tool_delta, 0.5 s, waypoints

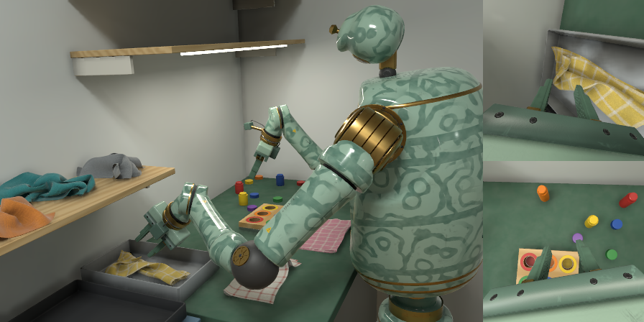R 20 422 1560, -43 88 20, 22 -11 97, 45. L -272 496 1158, -67 67 33, 60 75 -29, 41. Base. Camera 579, -1 24 97, 100 5 0

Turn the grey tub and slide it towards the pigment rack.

R500500500 L500540410464500500500 B500500500
